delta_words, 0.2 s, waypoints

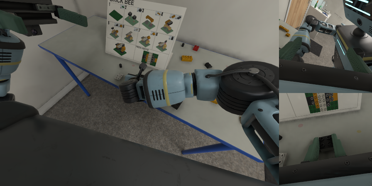R 14 428 378, 23 53 81, 96 1 -28, 30. L -155 91 215, 91 7 -41, -37 -33 -87, 110. Base. Camera 452, 0 84 54, 100 0 0

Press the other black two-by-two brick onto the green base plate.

R right 0 tipaway 0 close 30
